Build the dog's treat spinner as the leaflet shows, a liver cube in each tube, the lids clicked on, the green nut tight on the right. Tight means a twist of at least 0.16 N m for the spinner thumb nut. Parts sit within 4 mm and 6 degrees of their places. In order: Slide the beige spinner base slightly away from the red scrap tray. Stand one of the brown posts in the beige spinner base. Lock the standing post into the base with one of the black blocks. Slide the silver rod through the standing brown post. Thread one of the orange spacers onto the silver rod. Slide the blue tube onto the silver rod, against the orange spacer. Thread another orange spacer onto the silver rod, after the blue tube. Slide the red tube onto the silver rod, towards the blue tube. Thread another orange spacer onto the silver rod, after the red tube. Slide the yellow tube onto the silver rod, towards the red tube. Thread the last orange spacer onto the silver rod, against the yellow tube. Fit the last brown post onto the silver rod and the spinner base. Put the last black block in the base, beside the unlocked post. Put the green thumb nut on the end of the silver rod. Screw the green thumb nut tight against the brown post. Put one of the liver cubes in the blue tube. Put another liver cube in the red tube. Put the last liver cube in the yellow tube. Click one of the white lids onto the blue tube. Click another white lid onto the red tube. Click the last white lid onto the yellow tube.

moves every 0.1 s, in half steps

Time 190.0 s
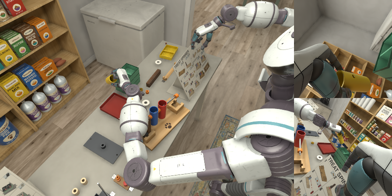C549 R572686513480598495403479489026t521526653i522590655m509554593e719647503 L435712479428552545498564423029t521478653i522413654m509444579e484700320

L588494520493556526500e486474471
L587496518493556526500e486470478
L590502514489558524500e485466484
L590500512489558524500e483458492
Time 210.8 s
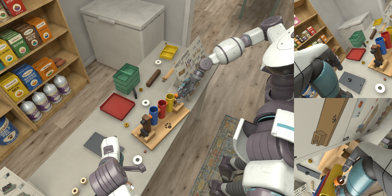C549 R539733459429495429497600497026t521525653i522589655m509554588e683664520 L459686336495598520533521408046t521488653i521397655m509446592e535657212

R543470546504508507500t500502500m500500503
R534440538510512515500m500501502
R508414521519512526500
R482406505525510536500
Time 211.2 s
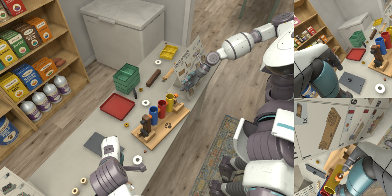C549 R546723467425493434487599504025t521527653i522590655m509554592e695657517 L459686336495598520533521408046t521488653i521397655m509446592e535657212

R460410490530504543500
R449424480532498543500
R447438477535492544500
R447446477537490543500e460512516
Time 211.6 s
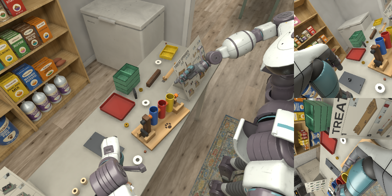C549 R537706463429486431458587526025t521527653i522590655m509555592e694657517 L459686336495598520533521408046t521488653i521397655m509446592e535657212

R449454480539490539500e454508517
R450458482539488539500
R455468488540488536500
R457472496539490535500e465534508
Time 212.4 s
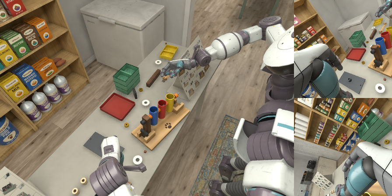C549 R519693460446501416420530552025t521527653i522590655m509555592e677664522 L459686336495598520533521408046t521488653i521397655m509446592e535657212

R459488526545494530500e468514506
R463492531547494529500e468506506
R465492539549494528500
R465494541550496527500
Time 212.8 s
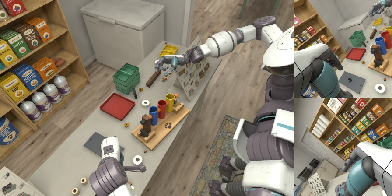C549 R511691466448518417415494552025t521527653i522590655m509555592e670665523 L459686336495598520533521408046t521488653i521397655m509446592e535657212

R466500543549494526500
R470500545548494524500
R471498547550492523500
R472502549552492522500
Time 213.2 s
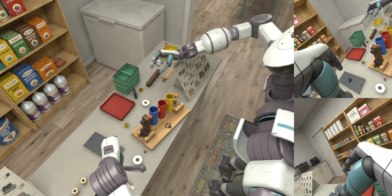C549 R504692475447537424417462540025t521527653i522590655m509555592e664661525 L459686336495598520533521408046t521488653i521397655m509446592e535657212

R474498552553492521500
R477500553552490519500
R477500553551488517500
R478502552551488513500
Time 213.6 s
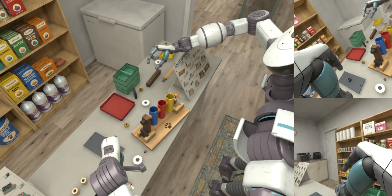C549 R499693486445555437422439515025t521527653i522590655m509555592e658656526 L459686336495598520533521408046t521488653i521397655m509446592e535657212

R480502543544488510500
R485498533536490508500
R492500521521494503500
R498500508508498502500
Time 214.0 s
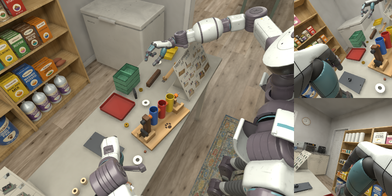C549 R496694494445566449426433494025t521527653i522590655m509555592e654652527 L459687336495598520533521408046t521488653i521397655m509446592e535657212

hold
hold
R500498500
hold
B501501500
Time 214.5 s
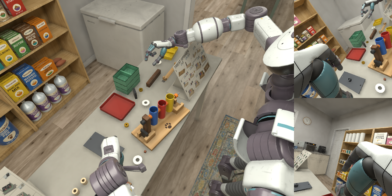C549 R496694494445566450426433493025t521527653i522590655m509555592e654652527 L459686336495598520533521408046t521488653i521397655m509446592e535657212

B505506500
B511514500
B517523500
B522529500
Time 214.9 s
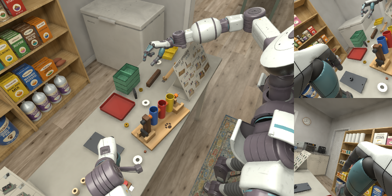C549 R491693493444566449426433494025t521527653i522590655m509555592e648652525 L455686335495598520533521408046t521488653i521397655m509446592e529657210

B525533500
B525533499
B523530499
B519524500
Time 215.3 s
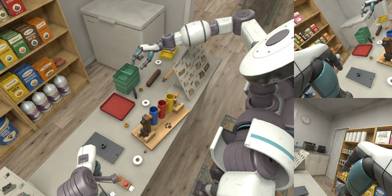C549 R474694486445566450426433494025t521527653i522590655m509555592e633652519 L437687328496598520533521408046t521488653i521397655m509446592e513657205

B513517500
B506509500
hold
hold
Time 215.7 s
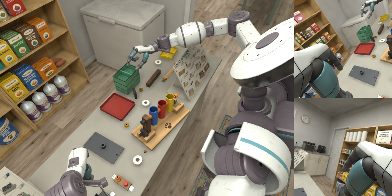C549 R468694484445566450426433494025t521527653i522590655m509555592e627652517 L431687326496598520533521408046t521488653i521397655m509446592e508657202

hold
hold
hold
L496502498
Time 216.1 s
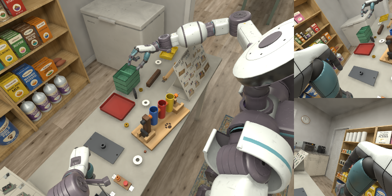C549 R470694485444566450426433494025t521527653i522590655m509555592e628652517 L433686327495598520533521408046t521488653i521397655m509446592e508657202

hold
hold
hold
hold
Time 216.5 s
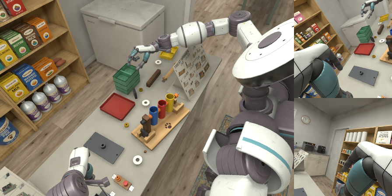C549 R470694484444566450426433494025t521527653i522590655m509555592e627652517 L433686326495598520533521408046t521488653i521397655m509446592e508657202

Rm500500501
Rt500494501i501508501m499500508
Rt500481502i503520502m498506530
Rt500469500i507532500m497533553
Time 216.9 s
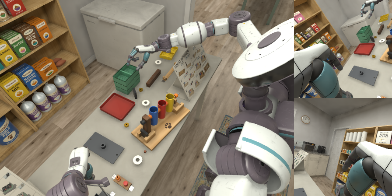C549 R469694484444566450426433494035t521521654i523598656m507554603e627652517 L432686326495598520533521408046t521488653i521397655m509446592e508657202

Rt500468498i507528498m501571551
Rt500476497i507519497m502568531
Ri506510498m502540509
Rm501516500
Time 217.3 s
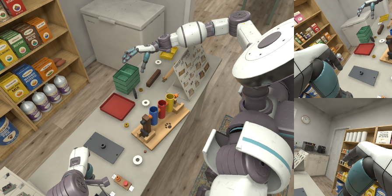C549 R469694484444566450426433494119t521487652i532629654m509624655e627652517 L432686326495598520533521408046t521488653i521397655m509446592e508657202

hold
R501502502504498502500t500503501i500495501m500498499
R505510511517490504500t500507501i500491501m500492499
R507520522529482508500t500510502i500489501m500489500
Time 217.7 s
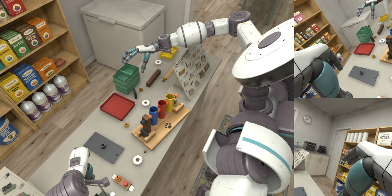C549 R470695485445568451427432489115t521489653i534624655m509625654e627651517 L432686326495598520533521408046t521488653i521397655m509446592e508657202

R509528530541474512500t500511501i500490500m500489501
R513534532546468513500t500511500i500490500m500489500
R515534535548466512500t500510500i500490500m500489500
R515534535547466510500t500509500i500490500m500489500
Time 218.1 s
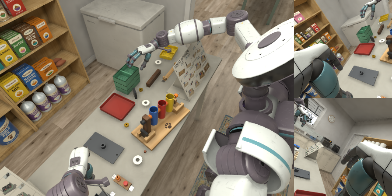C549 R472701492447576462440435454087t521503654i534611655m509611654e623650517 L432686326495598520533521408046t521488653i521397655m509446592e508657202

R515536535546464509500t500509500i500491500m500495500
R517536534545462507500t500508500i500496500m500495500
R517538534545460504500t500502500i500497500
R517540534544458503500t500502500
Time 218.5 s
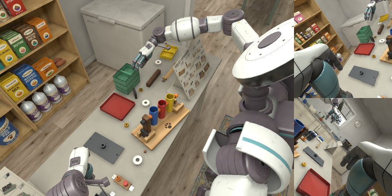C549 R475708499449581473458448426072t521512654i534604655m509604655e617649517 L432686326495598520533521408046t521488653i521397655m509446592e508657202

R520538535543456501500t500500499
R523540535540456500500t500498500i500500499e453480497
R524540537539454499500t500501500
R524540537537452495500
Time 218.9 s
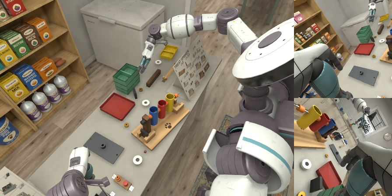C549 R480718507453587484489476403071t521511653i534602654m509603655e608646516 L432686326495598520533521408046t521488653i521397655m509446592e508657202

R524544537535452492500
R525542539534450490500i500500501
R526542541532448487500
R528542541529448486500
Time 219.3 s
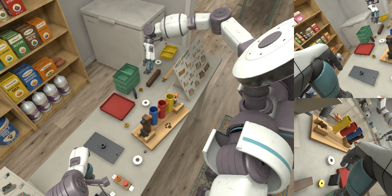C549 R486727516462592490524499403070t521513654i534603655m509603655e597645515 L432686326495598520533521408046t521488653i521397655m509446592e508657202

R528542541527448483500
R532544543525448479500
R532546543523448476500e428496480
R533552545520448475500e424502477
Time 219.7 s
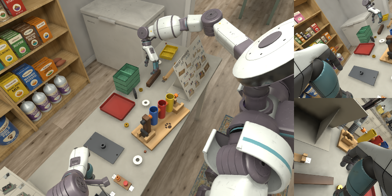C549 R494736525476597494558509419069t521513654i534603655m509603655e585645511 L432686326495598520533521408046t521488653i521397655m509446592e508657202

R533558545518448472500
R532560543515452471500
R528560537512462474500
R519548526509474480500
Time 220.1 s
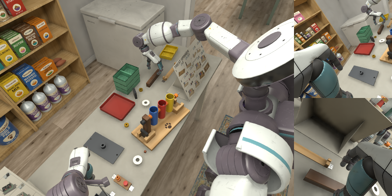C549 R501748534495600498582503444069t521513654i534603655m509603655e571650506 L432686326495598520533521408046t521488653i521397655m509446592e508657202

R510528512504486488500
hold
hold
hold
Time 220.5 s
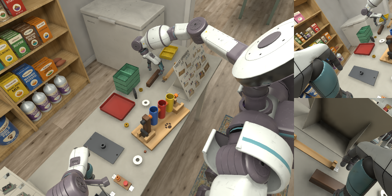C549 R502752536500600499586500449069t521513654i534603655m509603655e567652504 L432686326495598520533521408046t521488653i521397655m509446592e508657202

R495518503t500502500i500498500m500497500
R489536505t500504500i500496500m500495500
R488548503t500504500i500496500m500495500
R490546504t500504500i500495500m500495500
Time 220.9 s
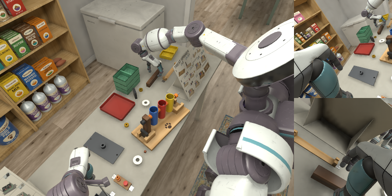C549 R501758536500600499586499449063t521516654i534599655m509599655e564657502 L432686326495598520533521408046t521488653i521397655m509446592e508657202

R497540502503498501500t500504500i500495500m500495500
R500534500t500504500i500495500m500495500
R500520500t500504500i500494500m500495500
R500508500t500504500i500494500m500495500
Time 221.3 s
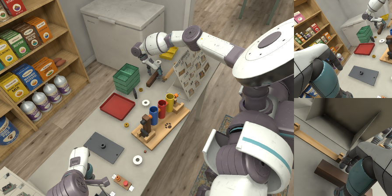C549 R500765537500600500586500449052t522520654i534594655m509593655e561662500 L432686326495598520533521408046t521488653i521397655m509446592e508657202

Rt500504500i500494500m500495500
Rt500505500i500494500m500495500
Rt500505500i500494500m500495500
Rt500505500i500494500m500495500
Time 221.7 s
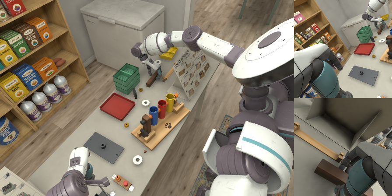C549 R500765537500600500586500449042t522525654i534587655m509587655e561662500 L432686326495598520533521408046t521488653i521397655m509446592e508657202

Rt500505500i500494500m500495500
Rt500505500i500493500m500495500
Rt500506500i500499500m500495500
Rt500506500m500495500
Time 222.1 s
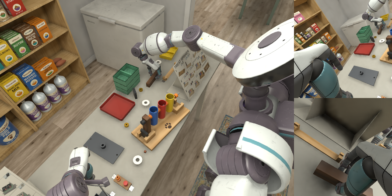C549 R500765537500600500586500449029t522531654i534580655m509580655e561662500 L432686326495598520533521408046t521488653i521397655m509446592e508657202

Rt499501500m500494500
Rt500509497i499492498m500496498
Rt501519495i499487497m500492496
Rt502528491i498484495m499489494
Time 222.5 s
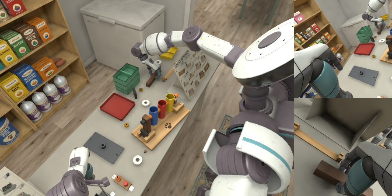C549 R500765537500600500586500449025t522533653i533578655m509579655e561662500 L432686326495598520533521408046t521488653i521397655m509446592e508657202

Ri498487496
R500500500i498487496m499488495
Rt503526492
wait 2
Lt500503501i501496501m500500506
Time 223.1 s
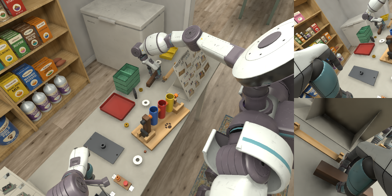C549 R500765537500600500586500449024t521534653i533578655m509578654e561662500 L432686326495598520533521408046t521488653i521397655m509446592e508657202

Lt500511501i505488501m499498525
Lt500519500i508479500m498472550
Lt500522498i507480499m500433554
Li508489499m501435536
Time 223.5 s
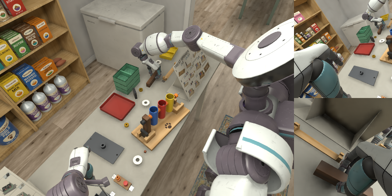C549 R500765537500600500586500449024t521534653i533578655m509578654e561662500 L432686326495598520533521408087t521506654i529376655m506421643e508657202

Lt500508498i505494498m503451511
Lm501478500
Lm501490499
hold
